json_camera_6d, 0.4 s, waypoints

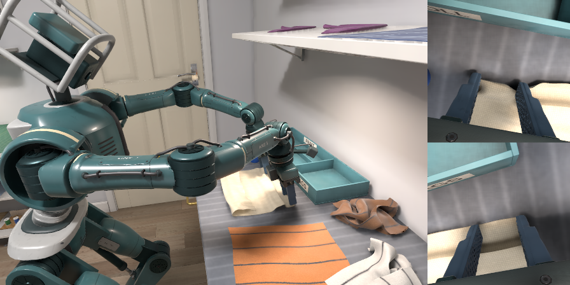R 223 157 812, 28 87 41, 14 38 -91, 42. L 184 88 985, 28 88 40, 14 37 -92, 42. Base. Camera 498, -7 -92 -39
{"right": {"position": [0.223, 0.157, 0.812], "rotation": [0.952, -0.307, 0.013, 0.136, 0.383, -0.914], "gripper": 0.042}, "left": {"position": [0.184, 0.088, 0.985], "rotation": [0.951, -0.308, 0.017, 0.137, 0.371, -0.918], "gripper": 0.042}, "base": [0.000, 0.000, 0.000]}

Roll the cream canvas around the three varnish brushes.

{"right": {"position": [0.225, 0.166, 0.816], "rotation": [0.952, -0.307, 0.011, 0.135, 0.384, -0.913], "gripper": 0.042}, "left": {"position": [0.186, 0.098, 0.989], "rotation": [0.953, -0.302, 0.018, 0.136, 0.373, -0.918], "gripper": 0.040}, "base": [0.000, 0.000, 0.000]}
